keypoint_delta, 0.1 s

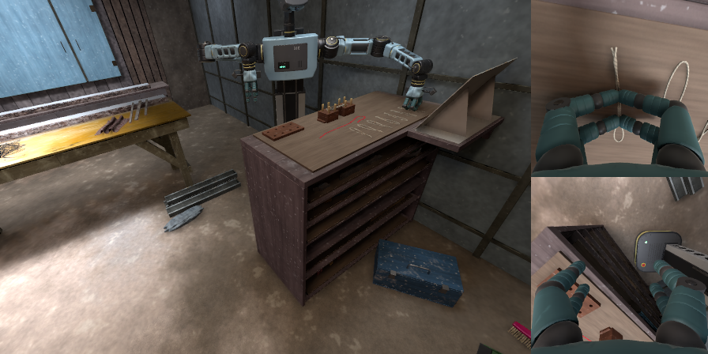R -99 375 1289, 0 100 0, 4 0 100, 89, tips 18 -53 131, 19 53 131, -19 53 131, -19 -53 131. L 741 517 1270, 0 100 -1, -75 0 -66, 0, tips 19 4 112, 19 -7 111, -19 -6 111, -19 6 111. Base. Camera 1403, -5 57 82, 100 8 0

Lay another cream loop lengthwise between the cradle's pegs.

R501500500500500495500500504t500500500i500500500m500500500r500500500 L500503500500501500500501500t500490490i500514487m500514487r500486487 B500500500
